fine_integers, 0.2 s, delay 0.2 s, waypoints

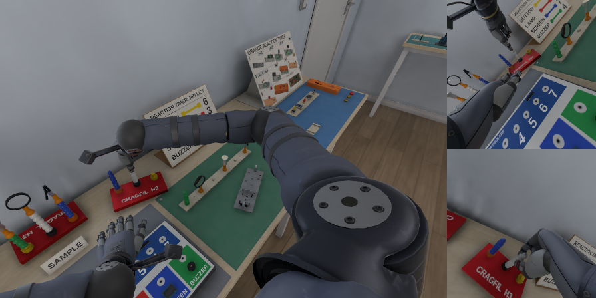R 624 -230 105, 7 1 -100, 98 -20 7, 0, tips 15 37 124, 16 59 125, 7 45 63, -10 43 56, -22 42 51. L 402 -91 52, 10 -4 -99, -92 38 -10, 29, tips 56 -104 74, 26 -143 97, 4 -153 102, -18 -145 98, -40 -123 85. Base. Head -50 42. Camera 101 -63 603, 48 -56 -67, -76 -65 0
62386,-22966,10464,24016,19679,991,9,1490,3695,12388,1570,5894,12527,679,4513,6252,-991,4280,5586,-2209,4186,5107,40185,-9053,5169,-17182,25587,-1333,2946,5571,-10379,7399,2649,-14333,9661,428,-15317,10202,-1774,-14498,9758,-3983,-12306,8502,0,0,0,-8672,7403

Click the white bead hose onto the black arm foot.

62283,-23184,8848,24095,19713,777,0,1952,6892,10845,2268,2631,10779,674,4520,6251,-1001,4296,5576,-2173,4195,5112,40339,-9131,5105,-17189,25602,-1302,2957,5654,-10418,7415,2682,-14333,9709,445,-15307,10204,-1760,-14464,9788,-3963,-12359,8488,10,0,-9,-8668,7401
